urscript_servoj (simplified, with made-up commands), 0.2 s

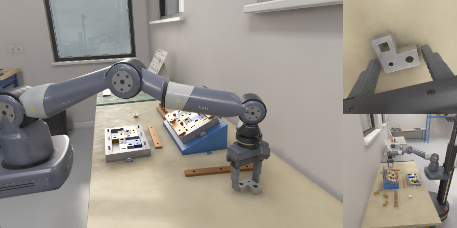R joints 23 81 18 0 81 55, 688 -272 26, 1 0 -100, -98 -20 -1, 66. Torso joints 537. Base. Camera 332 -841 457, 23 92 -32, 97 -25 -3
servoj([0.4098, 1.4071, 0.3175, 0.0041, 1.4108, 0.9556])
rq_move(102)
set_torso([0.537])
set_base([0.000, 0.000, 0.0000])

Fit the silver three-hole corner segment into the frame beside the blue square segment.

servoj([0.4089, 1.4087, 0.3140, 0.0039, 1.4138, 0.9566])
rq_move(195)
